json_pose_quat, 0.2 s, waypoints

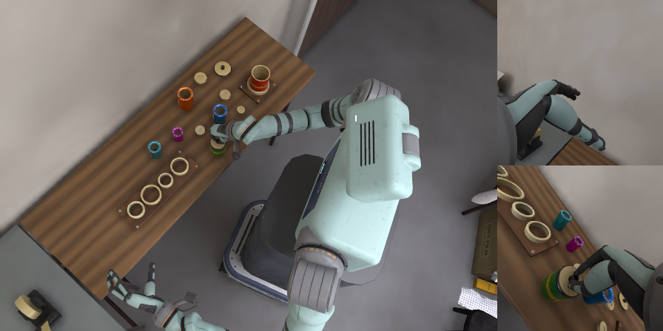R 398 -138 99, 0 0 -100, 100 -9 0, 4, tips 13 26 104, 14 49 106, 6 37 58. L 401 369 381, 67 -68 -28, -73 -57 -37, 81, tips 13 10 103, 18 -89 104, 3 -89 105. Base. Camera 202 380 1448, 4 -33 -94, -91 -40 10
{"right": {"position": [0.398, -0.138, 0.099], "rotation": [0.000, 0.739, 0.674, 0.001], "gripper": 0.004, "thumb": [0.013, 0.026, 0.104], "index": [0.014, 0.049, 0.106], "middle": [0.006, 0.037, 0.058]}, "left": {"position": [0.401, 0.369, 0.381], "rotation": [0.117, 0.662, -0.451, 0.587], "gripper": 0.081, "thumb": [0.013, 0.010, 0.103], "index": [0.018, -0.089, 0.104], "middle": [0.003, -0.089, 0.105]}, "base": [0.000, 0.000, 0.000]}

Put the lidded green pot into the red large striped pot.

{"right": {"position": [0.395, -0.157, 0.138], "rotation": [0.001, 0.763, 0.647, 0.000], "gripper": 0.000, "thumb": [0.014, 0.037, 0.101], "index": [0.015, 0.038, 0.103], "middle": [0.006, 0.037, 0.056]}}
